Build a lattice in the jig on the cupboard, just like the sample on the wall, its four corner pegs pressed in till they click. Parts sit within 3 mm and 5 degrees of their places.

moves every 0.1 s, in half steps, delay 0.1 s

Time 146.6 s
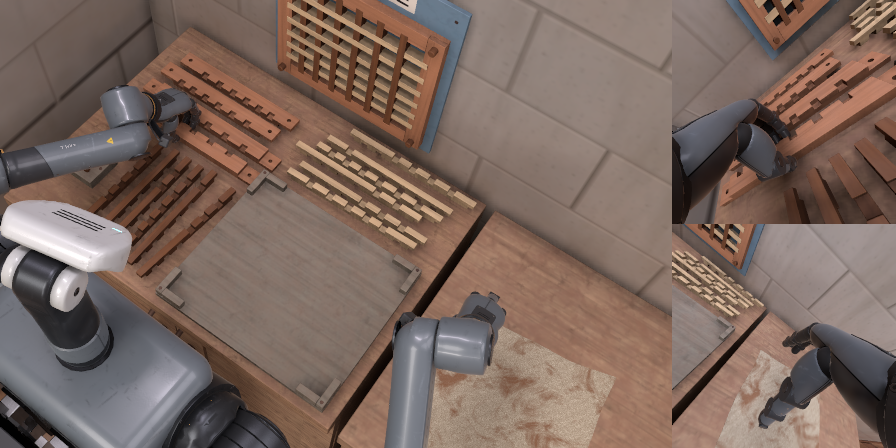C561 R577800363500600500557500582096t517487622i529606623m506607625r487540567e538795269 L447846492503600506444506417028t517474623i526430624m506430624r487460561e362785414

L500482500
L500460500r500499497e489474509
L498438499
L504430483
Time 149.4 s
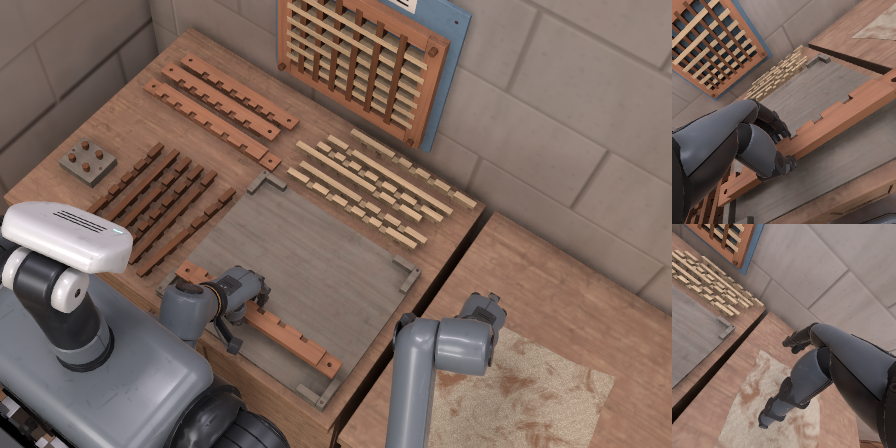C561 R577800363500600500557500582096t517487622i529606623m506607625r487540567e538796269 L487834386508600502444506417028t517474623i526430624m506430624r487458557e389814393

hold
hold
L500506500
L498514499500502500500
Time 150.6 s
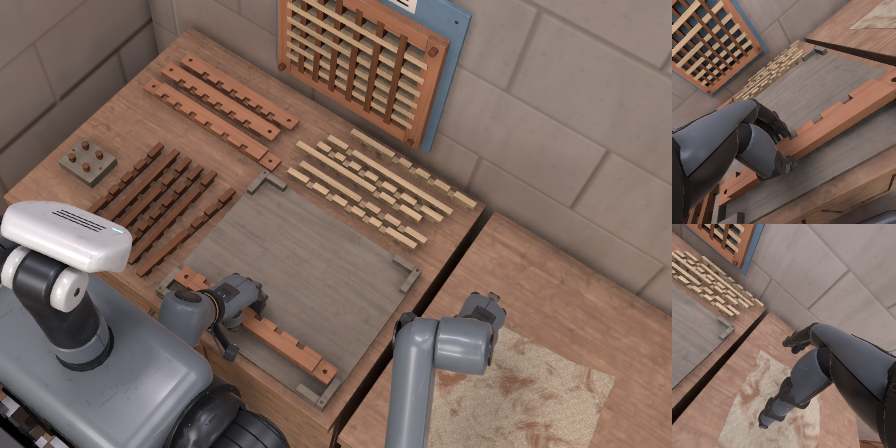C561 R577800363500600500557500582096t517487622i529606623m506607625r487540567e538796269 L486840385507600502443506418028t517474623i526430624m506430624r487458557e385814393

L490514484502500504500
L489508482502500501500
L490504484
L492504488
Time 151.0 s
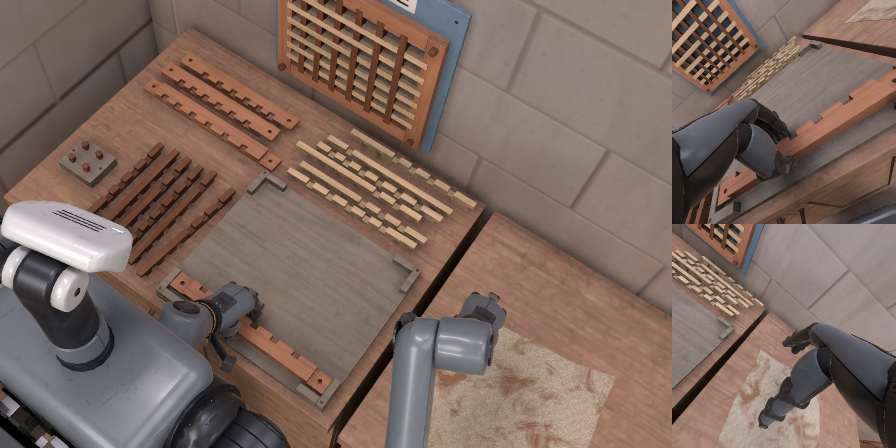C561 R577800363500600500557500582096t517487622i529606623m506607625r487540567e538796269 L484843381505600504443506418028t516474623i526430624m506430624r487458557e385814391

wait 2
L500500500
hold
Lt504471490i499515496m500514495r500499500
L500500500t501490498i500505499m500505499r500499500
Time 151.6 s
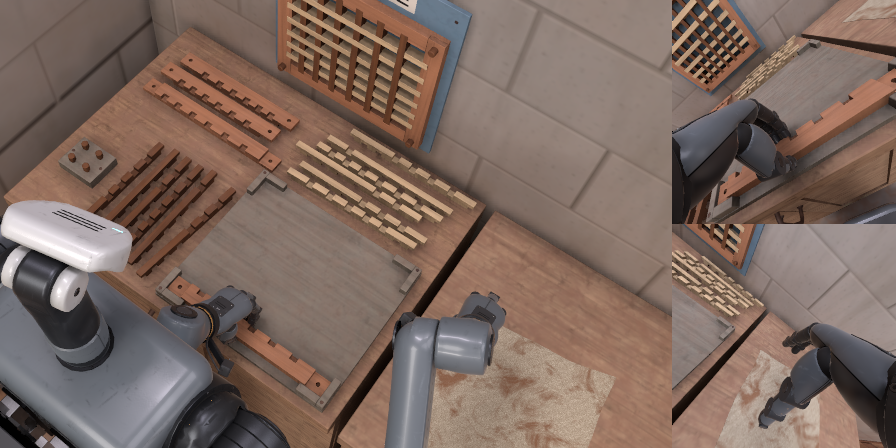C561 R577800363500600500557500582096t517487622i529606623m506607625r487540567e538796269 L483843381505600504443506418028t517475623i526430625m506430624r486457557e384814391

Lt500501500i500499500m500499500r500501500
L500502500t500501500i500499500m500499500r500501500
Lt500501500i500498500m500498500
Lt500501500i500498500m500498500
L499500502t500506500i501495500m500495500r500500502
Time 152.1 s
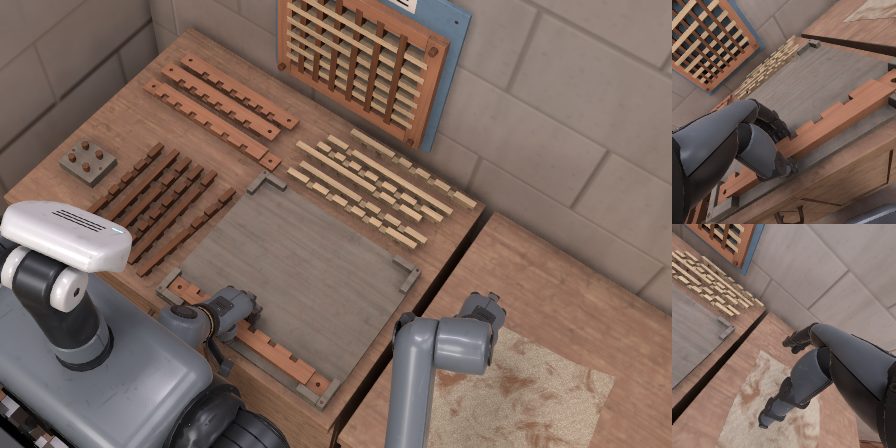C561 R577800363500600500557500582096t517487622i529606623m506607625r487540567e538796269 L483843381505600504443506418033t517477624i526427625m506427624r487458557e384814391

L499496502t500507500r500501505
L500492500t500504500i500498500m500498500r500501505e506498508
L500478500i500501500m500501500r500501506
L503462505r500501505
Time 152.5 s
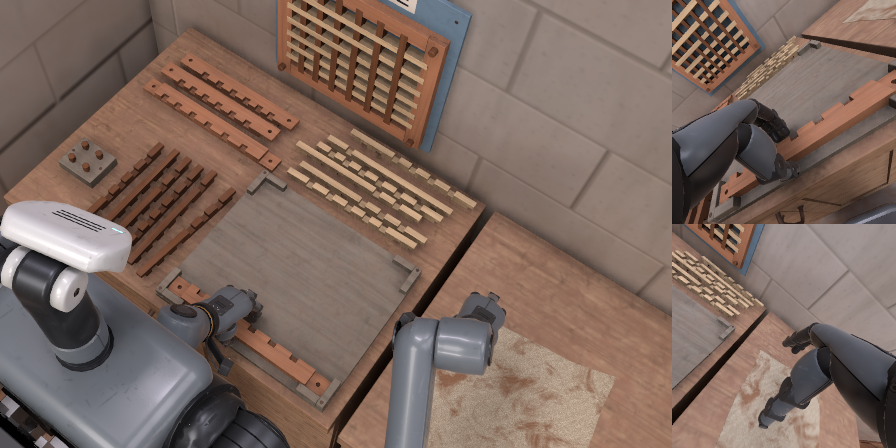C561 R577800363500600500557500582096t517487622i529606623m506607625r487540567e538796269 L483841381505600504443506418042t516482624i526424625m506424624r487459562e385814392

L516454530502500501500t500499500
L526454559r500500502
L513468586
L490486600r500500501e466472542
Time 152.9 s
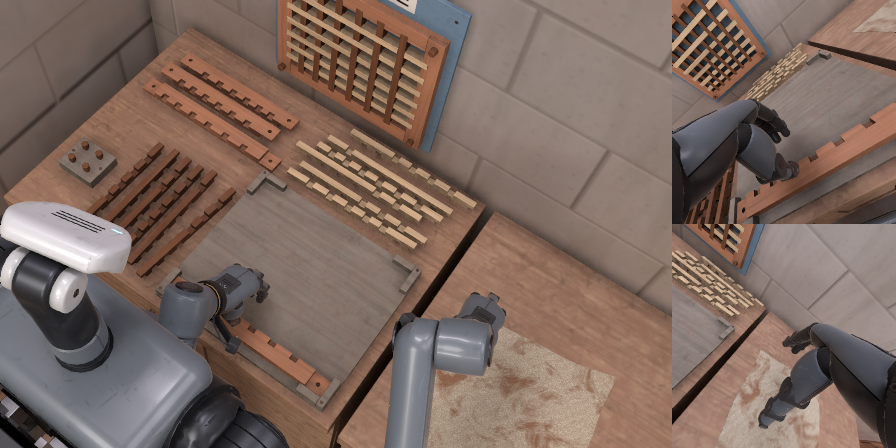C561 R578800363500600500557500582096t517487622i529606623m506607625r487540567e538796269 L487832392504600504443506418040t517482624i526425625m506425624r487460566e388813396

L475496605
L470498606
L470498606
L472498606
